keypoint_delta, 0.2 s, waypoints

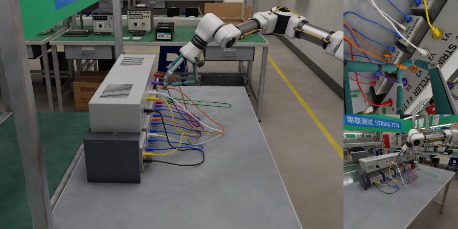R -23 487 1393, -57 82 2, -82 -57 4, 12, tips 0 -16 168, 10 2 196, -10 3 197. Base. Camera 1460, 0 40 92, 100 0 0

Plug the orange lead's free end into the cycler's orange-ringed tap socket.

R500500500490493500510507499t500500500i488498496m511499496 B500500500
